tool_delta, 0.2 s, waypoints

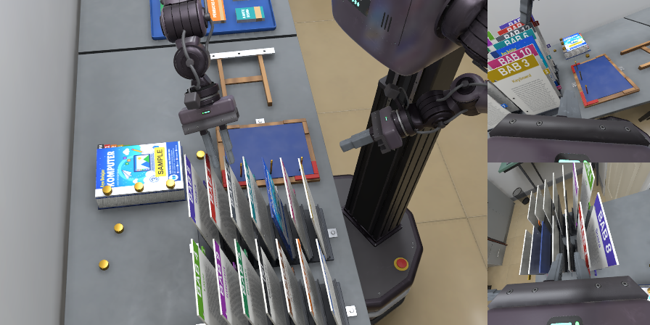R -39 986 709, 28 74 -61, -96 26 -12, 22. L 237 1080 816, -86 51 -9, 12 35 93, 0. Base. Camera 1252, 0 82 58, 100 0 0

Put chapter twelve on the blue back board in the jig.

R490499521500500500500 L500501499500500500500 B500500500
